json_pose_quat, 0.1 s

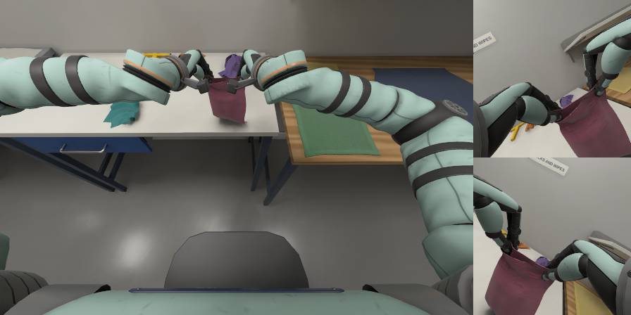R 565 -9 1037, 42 34 -84, 89 0 45, 0, tips 11 32 106, 17 42 105, 4 42 107. L 566 77 1037, 42 -34 -84, -90 0 -45, 0, tips 14 -35 105, 20 -43 106, 3 -39 106. Base. Head 0 50. Camera 160 0 1305, 50 0 -87, 0 -100 0
{"right": {"position": [0.565, -0.009, 1.037], "rotation": [0.040, 0.650, 0.706, 0.280], "gripper": 0.000, "thumb": [0.011, 0.032, 0.106], "index": [0.017, 0.042, 0.105], "middle": [0.004, 0.042, 0.107]}, "left": {"position": [0.566, 0.077, 1.037], "rotation": [0.039, -0.649, 0.706, -0.280], "gripper": 0.000, "thumb": [0.014, -0.035, 0.105], "index": [0.020, -0.043, 0.106], "middle": [0.003, -0.039, 0.106]}, "base": [0.000, 0.000, 0.000], "head": [-0.001, 0.873]}

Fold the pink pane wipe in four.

{"right": {"position": [0.559, -0.002, 1.065], "rotation": [0.019, 0.658, 0.707, 0.260], "thumb": [0.014, 0.056, 0.097], "index": [0.016, 0.027, 0.099], "middle": [0.004, 0.034, 0.102]}, "left": {"position": [0.560, 0.085, 1.064], "rotation": [0.017, -0.658, 0.707, -0.260], "thumb": [0.015, -0.054, 0.097], "index": [0.016, -0.030, 0.100], "middle": [0.004, -0.032, 0.102]}}
